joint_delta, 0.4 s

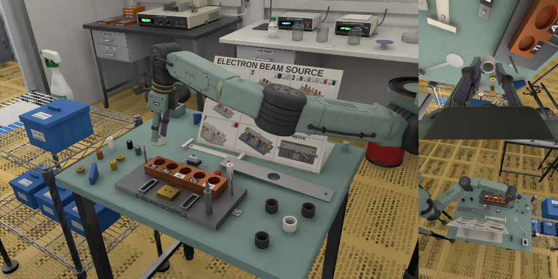R joints -52 106 87 65 84 88 -33, 874 213 101, 22 8 -97, -32 95 0, 30. Torso joints 618. Base. Camera 211 909 595, 49 -72 -49, -84 -54 -5

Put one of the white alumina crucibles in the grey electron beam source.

R330501444674459506599493 B500500500
